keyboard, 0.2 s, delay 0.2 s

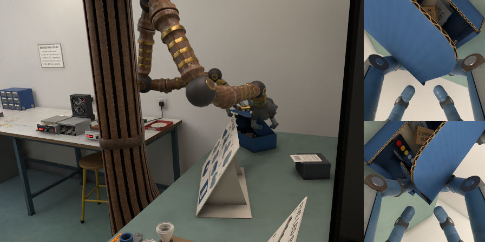R 413 469 1577, 32 72 62, 77 -58 27, 60, tips 0 -40 179, 40 1 179, 0 40 179, -40 0 179. L 341 469 1780, 60 80 0, -77 57 -28, 61, tips 0 40 179, 40 0 179, 0 -40 179, -40 0 179. Base. Camera 629, -1 27 96, 100 5 0

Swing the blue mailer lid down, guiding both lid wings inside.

R> d1 f1 L> f1
